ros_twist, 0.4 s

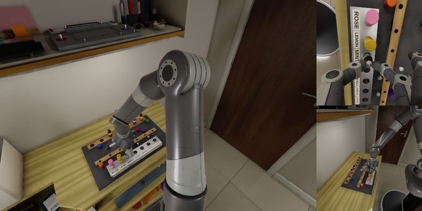R 503 1 101, 9 1 -100, 99 7 9, 10, tips 0 -18 176, 30 97 176, 0 15 178, -30 97 176. Base. Camera 11 110 842, 64 -42 -64, -56 -83 0

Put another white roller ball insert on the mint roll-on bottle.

twist: {linear: {x: 0.000, y: 0.000, z: 0.001}, angular: {x: 0.00, y: 0.00, z: 0.00}}
gripper: {position: 0.016}
thumb: {thumb_x: 0.000, thumb_y: -0.026, thumb_z: 0.006}
index: {index_x: 0.000, index_y: 0.000, index_z: 0.000}
middle: {middle_x: 0.000, middle_y: 0.033, middle_z: 0.010}
ring: {ring_x: 0.000, ring_y: 0.000, ring_z: 0.000}
cmd_vel: {linear: {x: 0.000, y: 0.000}, angular: {z: 0.000}}
